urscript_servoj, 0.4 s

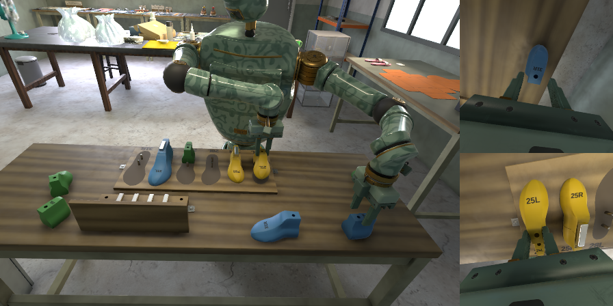R joints 107 -10 -99 98 -118 97 -122, 357 118 89, 1 0 -100, 34 -94 0, 25. L joints 82 57 -63 82 116 -118 -9, 569 416 89, 0 0 -100, 94 35 0, 49. Torso joints 208. Base. Camera 1104 154 590, -80 -17 -57, -23 97 5
servoj([1.8682, -0.1664, -1.7284, 1.7098, -2.0626, 1.6848, -2.1237]) # right
rq_move(197) # right
servoj([1.4250, 0.9993, -1.0929, 1.4227, 2.0327, -2.0610, -0.1604]) # left
rq_move(142) # left
set_torso([0.208])
set_base([0.000, 0.000, 0.0000])

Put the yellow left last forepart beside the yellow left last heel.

servoj([1.8515, -0.1672, -1.7420, 1.7190, -2.0761, 1.6733, -2.0965]) # right
rq_move(220) # right
servoj([1.4049, 0.9963, -1.0893, 1.4189, 2.0099, -2.0376, -0.1757]) # left
set_base([0.000, 0.000, -0.0001])
